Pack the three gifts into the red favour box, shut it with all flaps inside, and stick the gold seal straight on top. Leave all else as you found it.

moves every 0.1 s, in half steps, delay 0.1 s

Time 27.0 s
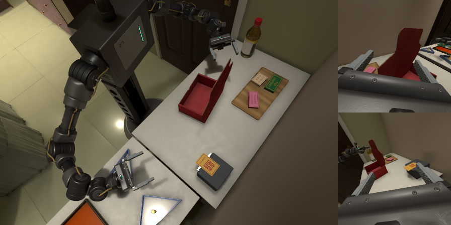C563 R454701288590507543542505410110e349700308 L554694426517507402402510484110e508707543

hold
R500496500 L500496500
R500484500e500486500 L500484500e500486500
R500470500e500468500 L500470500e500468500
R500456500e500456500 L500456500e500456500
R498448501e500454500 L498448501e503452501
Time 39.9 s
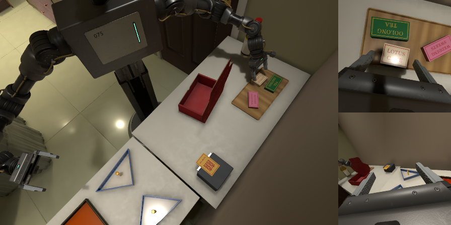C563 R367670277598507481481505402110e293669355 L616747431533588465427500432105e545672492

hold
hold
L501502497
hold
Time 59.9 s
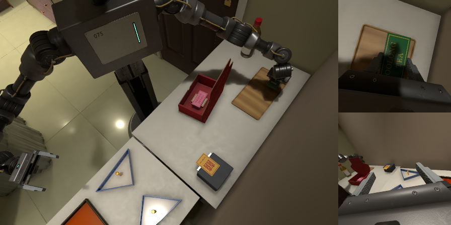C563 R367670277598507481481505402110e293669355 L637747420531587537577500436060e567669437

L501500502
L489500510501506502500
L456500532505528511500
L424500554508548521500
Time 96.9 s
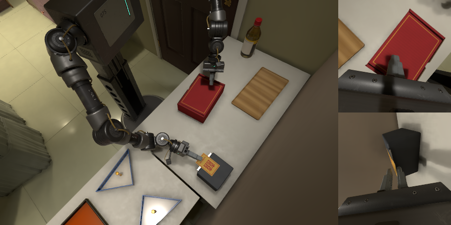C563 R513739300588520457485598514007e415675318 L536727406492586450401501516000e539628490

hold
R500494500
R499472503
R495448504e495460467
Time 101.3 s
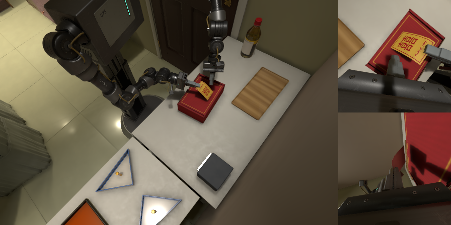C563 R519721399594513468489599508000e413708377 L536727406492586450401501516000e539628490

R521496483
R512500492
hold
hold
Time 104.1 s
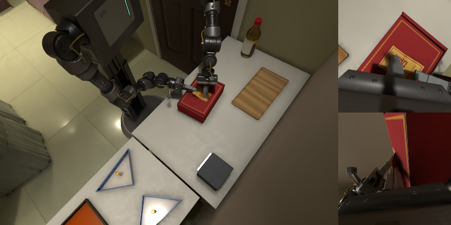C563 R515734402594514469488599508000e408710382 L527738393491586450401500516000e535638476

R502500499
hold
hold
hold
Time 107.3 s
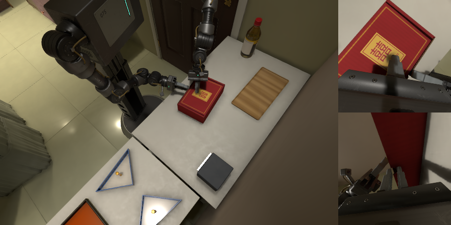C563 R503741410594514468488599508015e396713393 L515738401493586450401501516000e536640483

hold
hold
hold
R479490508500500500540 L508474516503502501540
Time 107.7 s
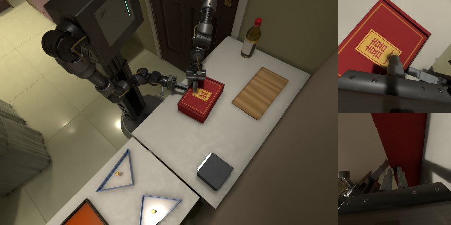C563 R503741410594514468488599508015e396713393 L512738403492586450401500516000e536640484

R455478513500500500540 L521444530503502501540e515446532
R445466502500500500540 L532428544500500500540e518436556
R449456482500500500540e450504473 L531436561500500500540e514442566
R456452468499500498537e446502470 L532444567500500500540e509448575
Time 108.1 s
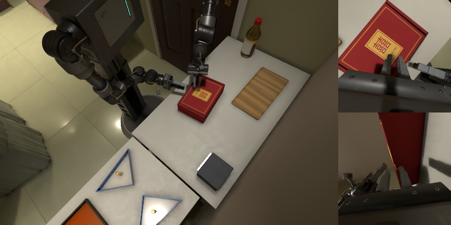C563 R497738412594514468488599508026e391714391 L515731407492587451401500517016e538632490

R459452464 L535446568500500500532e504452578
R461452465e454500469 L534448566e498464585
R463456469e447498481 L532450562e494476585
R474470479e460498495 L519468540e494488556
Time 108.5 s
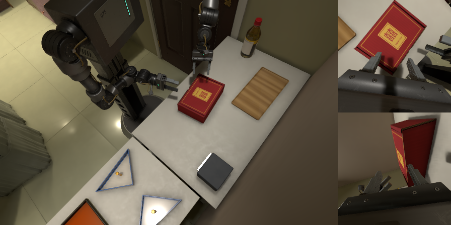C563 R487727405594514468488599508070e380714384 L523718422492587451401500516070e540622507

Re485500501 L505488515
hold
L503502496
hold
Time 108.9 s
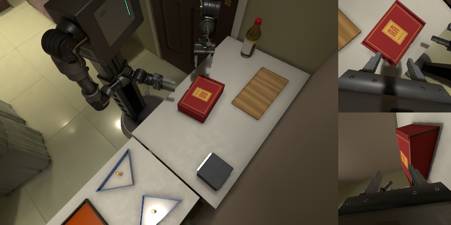C563 R484723402594514468488599508070e375714383 L525714427492587451401500517070e539621514

hold
hold
R499498503 L496498502
L498500501
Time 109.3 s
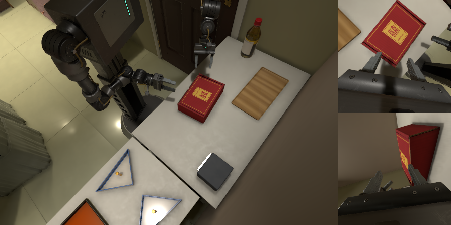C563 R484723402594513468489599508070e375714383 L525714427492587451401500517070e539621514

R500500500
hold
hold
hold
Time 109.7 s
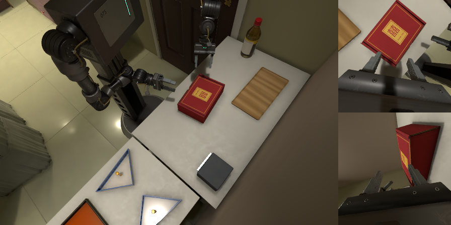C563 R484723402594513468489599508070e375714383 L525714427492587451401500517070e539621514

hold
hold
hold
hold
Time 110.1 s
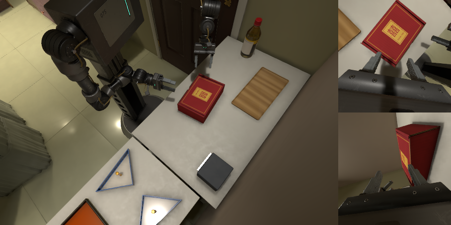C563 R484723402594513468489599508070e375714383 L525714427492587451401500517070e539621514

hold
hold
hold
hold
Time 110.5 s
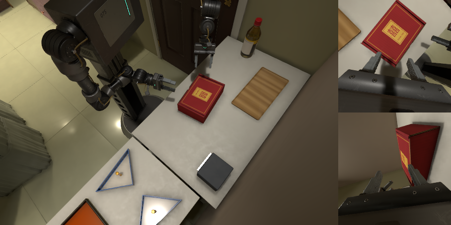C563 R484723402594513468489599508070e375714383 L525714427492587451401500517070e539621514

done
